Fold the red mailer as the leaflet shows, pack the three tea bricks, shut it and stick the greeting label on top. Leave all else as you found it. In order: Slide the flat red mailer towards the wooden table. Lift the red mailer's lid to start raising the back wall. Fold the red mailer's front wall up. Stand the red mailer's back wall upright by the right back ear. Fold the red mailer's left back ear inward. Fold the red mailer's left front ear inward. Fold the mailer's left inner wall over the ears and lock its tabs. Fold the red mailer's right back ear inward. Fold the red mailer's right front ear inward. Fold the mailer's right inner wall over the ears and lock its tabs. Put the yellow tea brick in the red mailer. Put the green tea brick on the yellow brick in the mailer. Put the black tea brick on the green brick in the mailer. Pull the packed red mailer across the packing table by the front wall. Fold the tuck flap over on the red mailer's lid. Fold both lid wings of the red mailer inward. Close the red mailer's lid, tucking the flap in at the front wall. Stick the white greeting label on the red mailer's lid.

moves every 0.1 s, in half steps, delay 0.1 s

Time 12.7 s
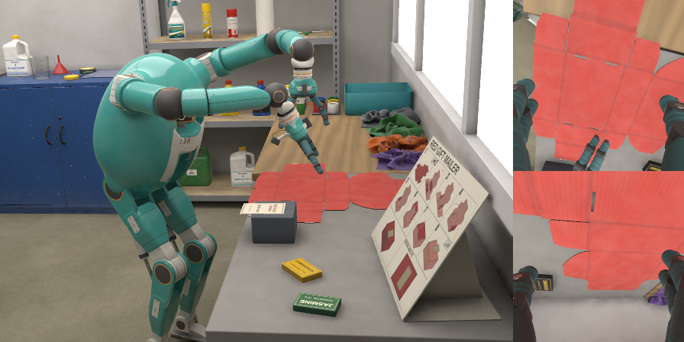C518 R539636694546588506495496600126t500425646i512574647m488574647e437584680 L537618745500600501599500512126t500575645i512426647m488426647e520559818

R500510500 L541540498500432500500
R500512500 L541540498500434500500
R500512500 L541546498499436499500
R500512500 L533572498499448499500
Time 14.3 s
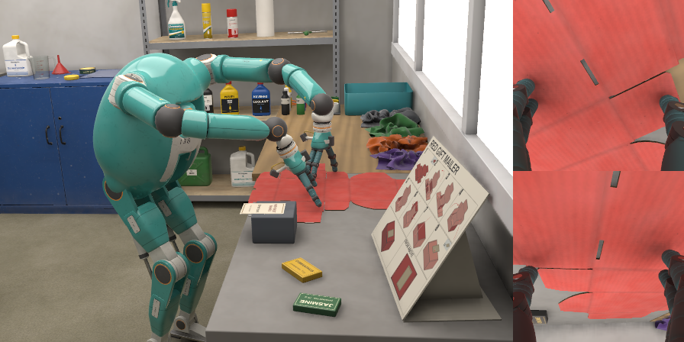C518 R537662693547588506494496600126t500425646i512574647m488574647e436597680 L551662743500600500564500577126t500575645i512426647m488426647e520585809

hold
hold
R500510500 L500512500
R497514503e500498500 L500514503501502501500
R480516520499510501500 L498514515501510501500t500499501
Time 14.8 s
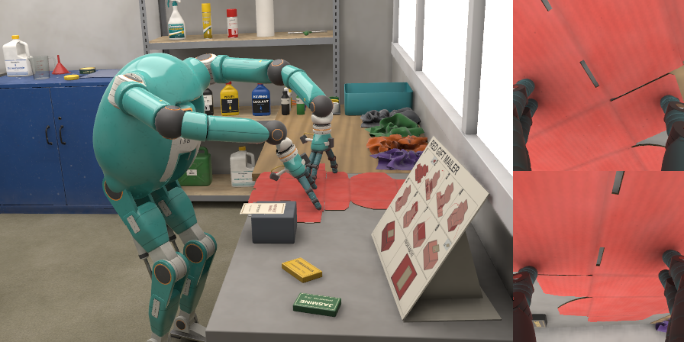C518 R537663693547588507494496600126t500425645i512574646m488574647e436598681 L551662743500600500564500577126t500576645i512426646m488426646e520586809

R459516542499520501500 L497514530500520500500
R449516554499526501500 L496514541500526500500t500499501
R446514556500526503500 L496514544501528501500t500499500i500502501
R446514556500526503500t500503501i500498501 L493514541500528503500m500502501
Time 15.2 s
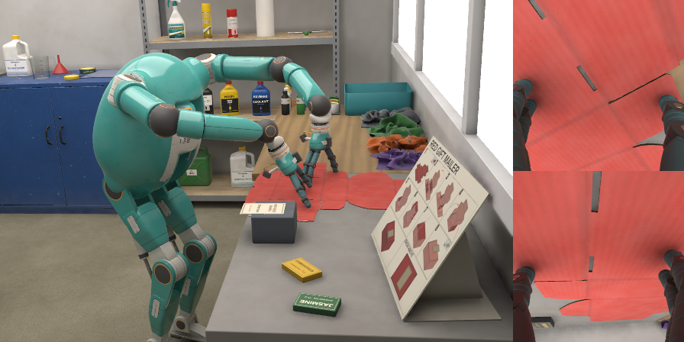C518 R531663699548588501506496600126t500423645i512576646m488574647e432596678 L550662747501600500573499569126t500575646i512424646m488425646e523583814

R447514555500526503500t500504502i500497501 L492514539500528503500i500503501
R446514556500528503500e499504499 L489514539503528503500m500503501
R449514554500526503500t500505502i500496502e504506502 L489514536503526503500i500504501
R467514535501516501500t500506502e505506503 L493512525501518501500m500503501
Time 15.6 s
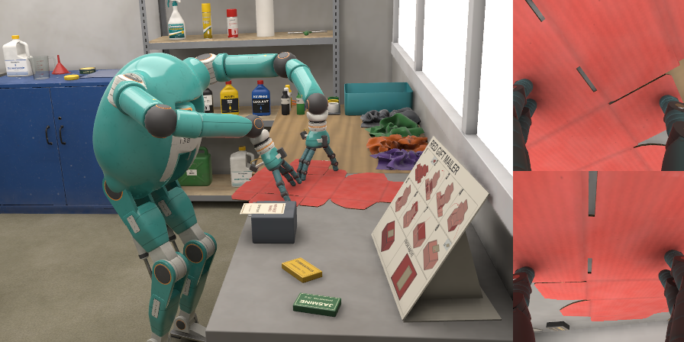C518 R520663711547588491526496597126t500422644i512576646m488574647e430596677 L548662755501600499585499553126t500575645i512424646m488425646e526581822

Ri500495502e501506501 Li500504502
Ri500495502
R496514501t500507503i500494502 Li500504502
R497510500 L501510507
